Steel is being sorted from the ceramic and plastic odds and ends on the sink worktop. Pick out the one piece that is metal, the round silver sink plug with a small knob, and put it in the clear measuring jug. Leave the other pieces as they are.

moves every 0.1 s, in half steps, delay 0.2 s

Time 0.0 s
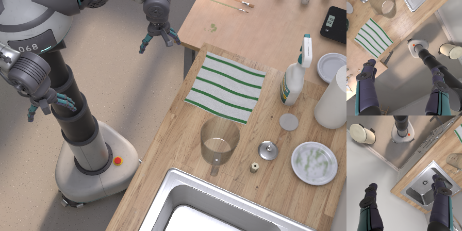C564 R428724359500600500594500535083t500450596i508549597m492549597e380670385 L489735413500600500407500464083t500550596i508451597m492451597e441664420

hold
L507500498498500499500t500496500i500504500m500504500
L517502495495498496500t500493500i500507500m500507500
L536506487488494492500t500490500i500510500m500510500
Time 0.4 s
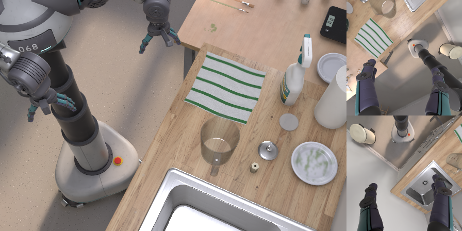C564 R428724359500600500594500535083t500450596i508549597m492549597e380670385 L489735413500600500407500464083t500550596i508451597m492451597e441664420

L558508480482492490500t500489500i500511500m500511500
L577510474477492486500t500490500i500511500m500511500
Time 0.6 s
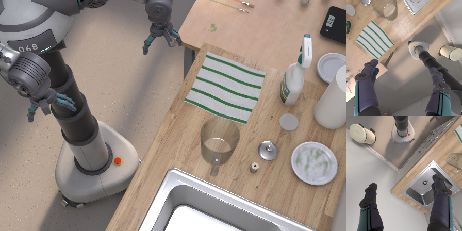C564 R428724359500600500594500535083t500450596i508549597m492549597e380670385 L491735413501600498407501464081t500547596i508454597m492454597e443664421

L586512471472490482500t500492500i500511500m500511500
L589512470471488481500i500511500m500511500
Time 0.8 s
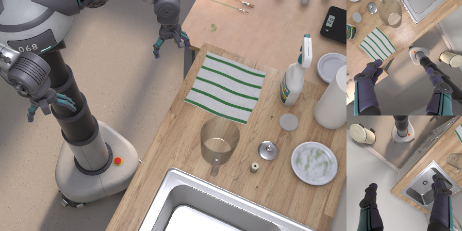C564 R428724359500600500594500535083t500450596i508549597m492549597e380670385 L497736410505600492408502461069t500540596i508461597m492461597e448664421

L588512467470488483500t500495500i500511500m500511500
L587514469471490481500t500495500i500505500m500505500
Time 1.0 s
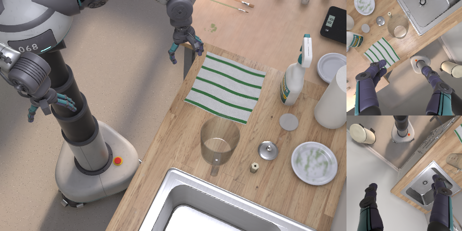C564 R429724359500600500594500535083t500450596i508549597m492549597e380670385 L509737406514597480410504456055t500534596i508468597m492468597e456664423

L587514469471490481500t500493500i500505500m500505500
L587512469471488481500t500492500
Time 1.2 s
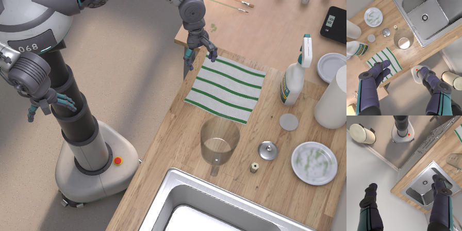C564 R428724359500600500594500535083t500450596i508549597m492549597e380670385 L519739402521593470412504452046t500532596i508474597m492474597e464665425

L587512469471488481500t500496500i500507499m500507499
L587512469472488482500t500500499i500501500m500501500
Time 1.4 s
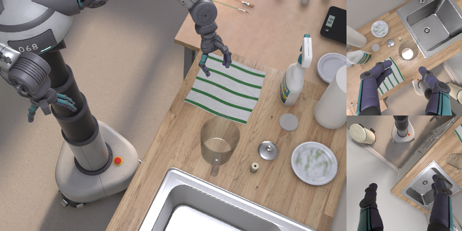C564 R428724359500600500594500535083t500450596i508549597m492549597e380670385 L529740399529587461415505448041t500528596i508476597m492476597e473668429

L588514467472488482500t500499500
L588514467471490481500t500498500i500498500m500498500
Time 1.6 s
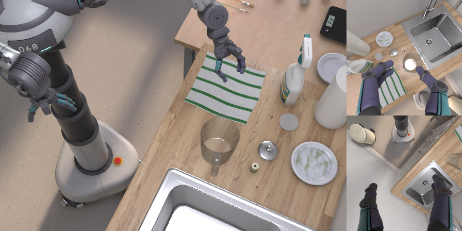C564 R428724359500600500594500535083t500450596i508549597m492549597e380670385 L536741396535582455417505445036t500525596i508478597m492478597e481672433

L588512467470490483500
L585512470472490484500
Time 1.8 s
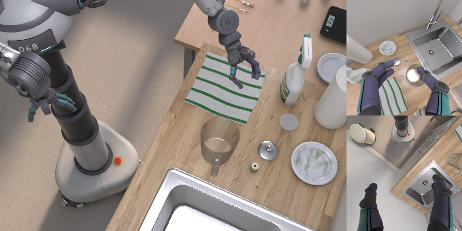C564 R428724359500600500594500535083t500450596i508549597m492549597e380670385 L548743392544572447420504440036t500525596i508479597m492479597e488678436

L580512473474490483500
L562508479479492486500
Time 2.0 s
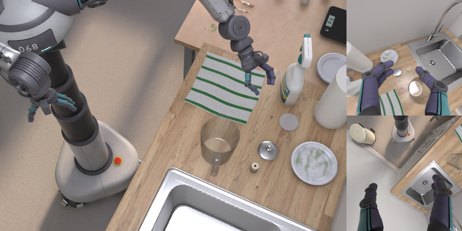C564 R429724359500600500594500535083t500450596i508549597m492549597e380670384 L558745388550563441423502436035t500524596i508478597m492478597e495686439

L543504487488494492500
L522502493493496495500
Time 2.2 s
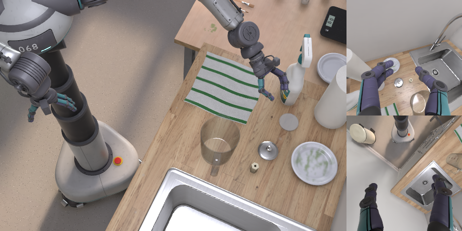C564 R429724359500600500594500535083t500450596i508549597m492549597e380670385 L567746385556554438425501433034t500523596i508478597m492478597e500696439

hold
hold
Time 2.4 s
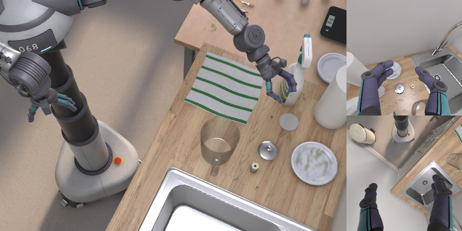C564 R429724359500600500594500535083t500450596i508549597m492549597e380670385 L570746384559551437427501432034t500523596i508478597m492478597e501701437

hold
hold
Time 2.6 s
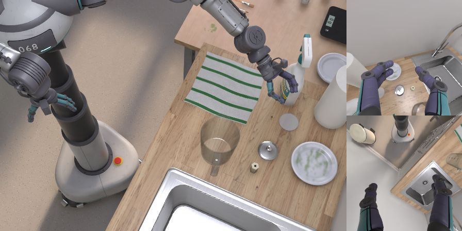C564 R429724359500600500594500535083t500450596i508549597m492549597e380670385 L571747384559550437427500431034t500523596i508478597m492478597e502702437

hold
hold
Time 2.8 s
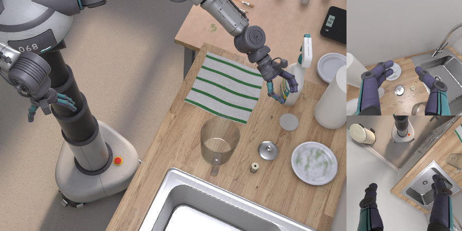C564 R429724359500600500594500535083t500450596i508549597m492549597e380670385 L571747384559550437427500432034t500523596i508478597m492478597e502702437

L498498499
hold
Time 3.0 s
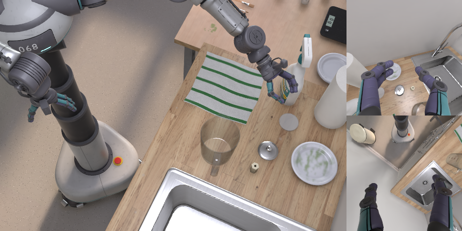C564 R429724359500600500594500535083t500450596i508549597m492549597e380670385 L571747384559550437427500432034t500523596i508478597m492478597e502702437

hold
hold
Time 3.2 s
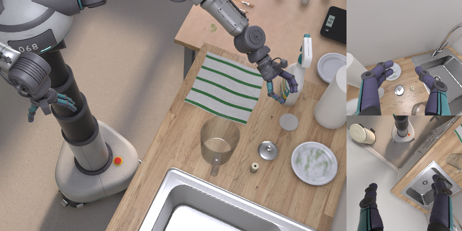C564 R429724359500600500594500535083t500450596i508549597m492549597e380670385 L571746384559550437427500432034t500523596i508478597m492478597e502702437

R499502502 L500502500
R499508502e500508500 L499508502e499508497
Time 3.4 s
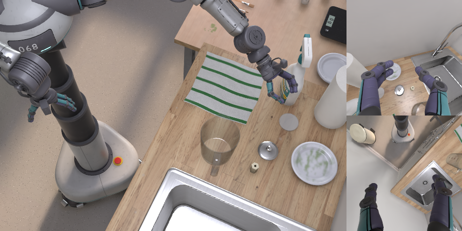C564 R429724359500600500594500535083t500450596i508549597m492549597e380670385 L571746384559550437427500432034t500523596i508478597m492478597e502702437

R498516499e500518500 L499516502e498516499
R498524499e500528500 L498524499e500526500
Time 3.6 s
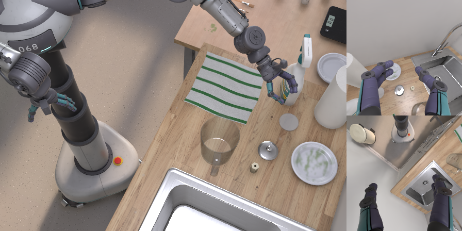C564 R428724359500600500594500535083t500450596i508549597m492549597e380670385 L571747384559550437427500432034t500523596i508478597m492478597e502702437

R500532500e500534500 L498532499e500534500
R500540500e500540500 L500540500e500540500
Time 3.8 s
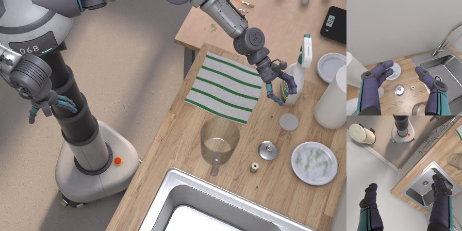C564 R428727359500600500594500535083t500450596i508549597m492549597e380672385 L571749384559550437427500432034t500523596i508478597m492478597e502704437

R500548500e501542498 L500548500e502546501
R499548502e501542498 L500548500e502548501
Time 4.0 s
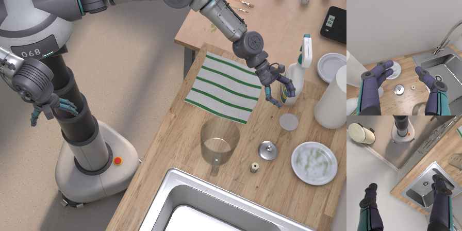C564 R428731359500600500594500535083t500450596i508549597m492549597e380676385 L570753384559550437427500432034t500523596i508478597m492478597e502708437

R499546502e500542500 L499544502e501544503
R498542499e500542500 L499540502e500542500
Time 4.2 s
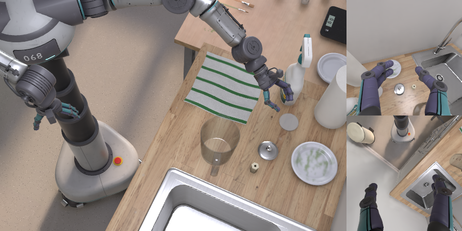C564 R428737359500600500594500535083t500450596i508549597m492549597e380681384 L571759384559550437427500432034t500523596i508478597m492478597e502713437

R498542499e500542500 L500542500e500544500
R500540500e500542500 L498540499e500542500
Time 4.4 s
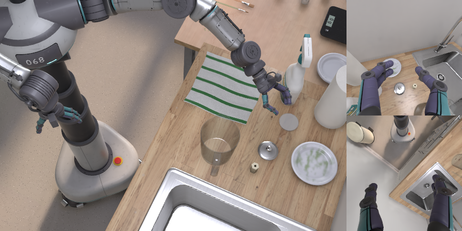C564 R429740359500600500594500535083t500450596i508549597m492549597e380685384 L571763384559550437427500432034t500523596i508478597m492478597e502718437

R500540500e500542500 L498540499e500540500
R499540502e500540500 L500542500e501542498
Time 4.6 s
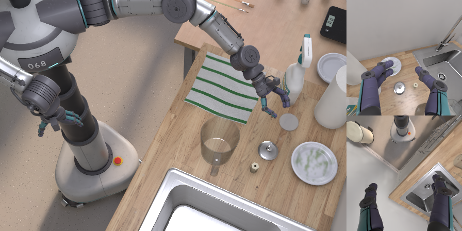C564 R428746359500600500594500535083t500450596i508549597m492549597e380690384 L571769384559550437427500432034t500523596i508478597m492478597e502723437

R499540502e500540500 L500540500e501540498
R500538500e500540500 L500536500e500538500
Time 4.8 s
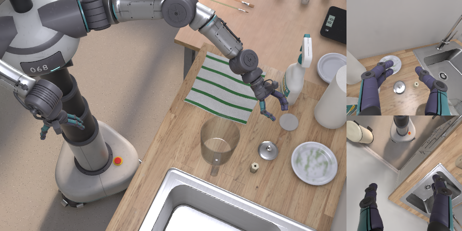C564 R428751359500600500594500535083t500450596i508549597m492549597e380695384 L570773384559550437427500432034t500523596i508478597m492478597e502727438

R500540500e500540500 L500538500e500540500
R498540499e500540500 L499540502e500540500
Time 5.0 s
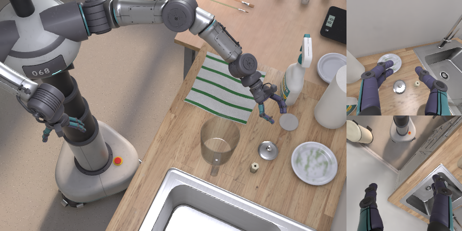C564 R428754359500600500594500535083t500450596i508549597m492549597e380699384 L571777384559550437427500432034t500523596i508478597m492478597e502732437

R498538499e499540502 L499538502e500538500
R499538502e500540500 L498540499e500540500
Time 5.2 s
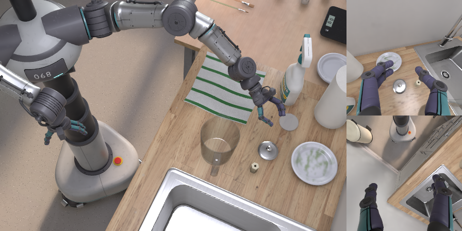C564 R428760359500600500594500535083t500450596i508549597m492549597e381703384 L571782384559550437427500432034t500523596i508478597m492478597e502736437

R499538502e500540500 L498540499e500540500
R500540500e500540500 L500540500e500542500
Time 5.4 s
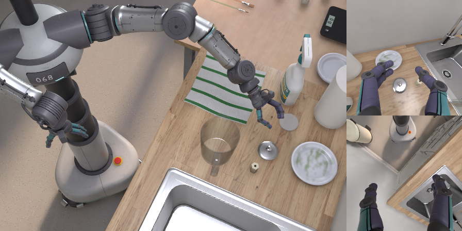C564 R428764359500600500594500535083t500450596i508549597m492549597e380708384 L571786384559550437427500432034t500523596i508478597m492478597e502740437

R500538500e500540500 L500538500e500540500
R500538500e500540500 L500538500e500540500
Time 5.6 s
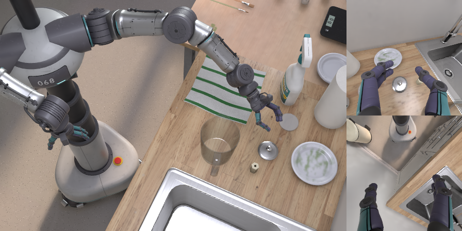C564 R428768359500600500594500535083t500450596i508549597m492549597e380712384 L570791384559550437427500432034t500523596i508478597m492478597e502745437

R498540499e500540500 L500538500e500540500
R498540499e500540500 L499538502e500538500
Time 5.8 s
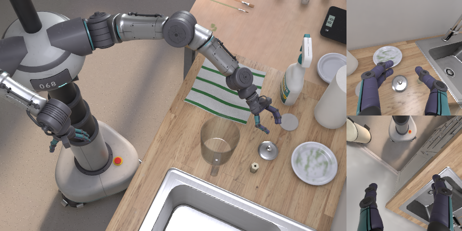C564 R428772359500600500594500535083t500450596i508549597m492549597e380717384 L571794384559550437427500432034t500523596i508478597m492478597e502750437

R499540502e500540500 L499540502e500538500
R499538502e500540500 L498540499e500540500
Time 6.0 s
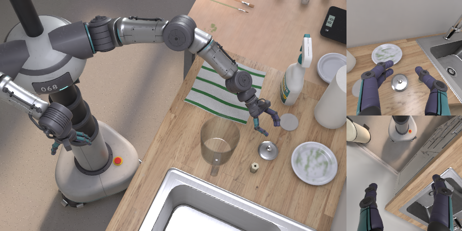C564 R428777359500600500594500535083t500450596i508549597m492549597e380721384 L571800384559550437427500432034t500523596i508478597m492478597e502754437

R500540500e500540500 L498540499e500540500
R500538500e500540500 L500538500e500540500
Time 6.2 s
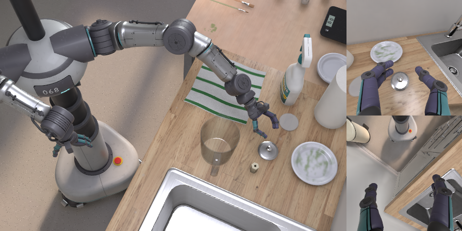C564 R428782359500600500594500535083t500450596i508549597m492549597e380726384 L571804384559550437427500432034t500523596i508478597m492478597e502758437

R500538500e500540500 L500536500e500540500
R500534500e499540502 L500534500e498536499
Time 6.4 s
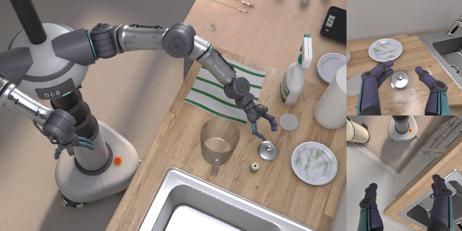C564 R428785359500600500594500535083t500450596i508549597m492549597e380730384 L570808384559550437427500432034t500523596i508478597m492478597e502763437

R500528500e499538502 L500528500e497532497
R498520499e497528501 L500518500e498522499
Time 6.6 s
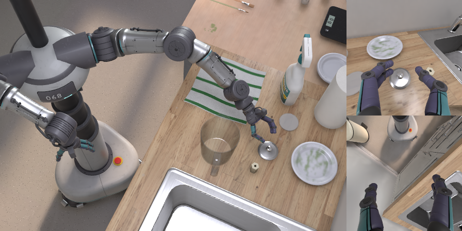C564 R428790359500600500594500535083t500450596i508549597m492549597e380734384 L571813384559550437427500432034t500523596i508478597m492478597e502767437

R497510501e497514501 L499510502e500512500
R499504502
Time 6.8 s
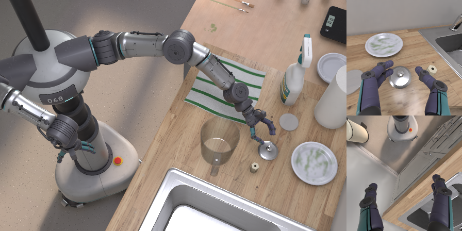C564 R429793359500600500594500535083t500450596i508549597m492549597e380739385 L571816384559550437427500432034t500523596i508478597m492478597e502771437

hold
hold
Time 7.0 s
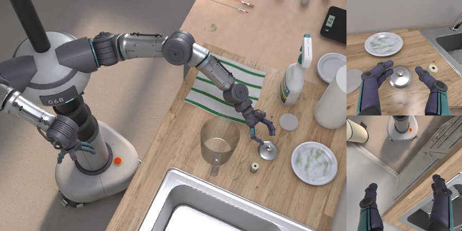C564 R428794359500600500594500535083t500450596i508549597m492549597e380740385 L571816384559550437427500432034t500523596i508478597m492478597e502772437

hold
L501508498
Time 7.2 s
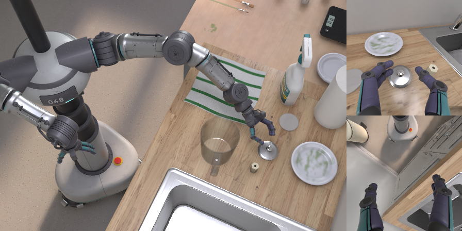C564 R428794359500600500594500535083t500450596i508549597m492549597e380740385 L571816384559550437427500432034t500523596i508478597m492478597e502772437

L506518496
L511534493
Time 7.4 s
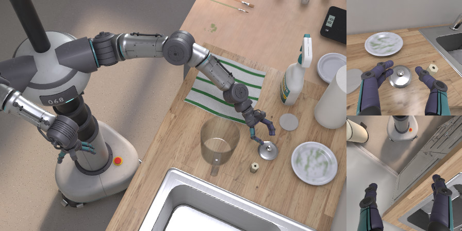C564 R428794359500600500594500535083t500450596i508549597m492549597e380740385 L571816384559550437427500432034t500523596i508478597m492478597e502772437

L513548492
L513552492
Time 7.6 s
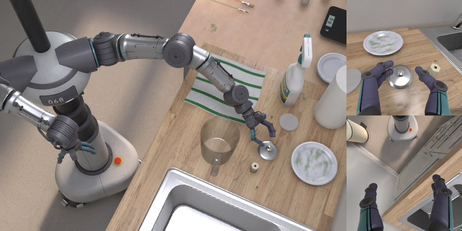C564 R428794359500600500594500535083t500450596i508549597m492549597e380740385 L571819383559550437427500432034t500523596i508478597m492478597e502774436

L511548493t500498500i500502500m500502500
L506536494t500495500i500505500m500505500
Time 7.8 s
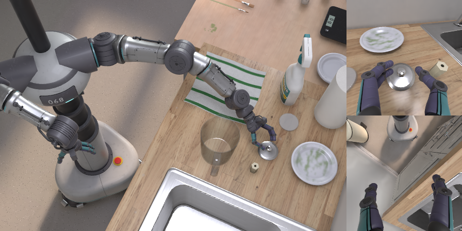C564 R428794359500600500594500535083t500450596i508549597m492549597e380740385 L573825382559550437427500432034t500523596i508478597m492478597e503779434

L503522497t500495500
L501510498t500494500i500505500m500505500
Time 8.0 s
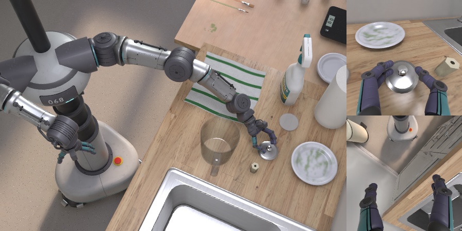C564 R428794359500600500594500535083t500450596i508549597m492549597e380740385 L574830381559550437427500432033t500522596i508478597m492478597e502785431

Lt500494500i500505500m500505500
L500500500t500494500i500505500m500505500
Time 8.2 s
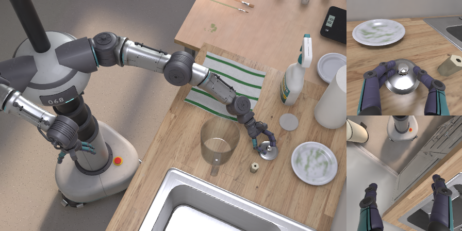C564 R428794359500600500594500535083t500450596i508549597m492549597e380740385 L574831381559550437427500432028t500520596i508481597m492481597e502789429

Lt500494500i500505500m500505500
Lt500494500i500505500m500505500
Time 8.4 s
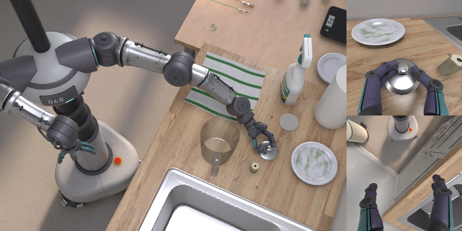C564 R428794359500600500594500535083t500450596i508549597m492549597e380740385 L574832381559550437427500432021t500516596i508484597m492484597e502789429

Lt500499500i500500499m500505500
Lt500494498i500505499m500503499
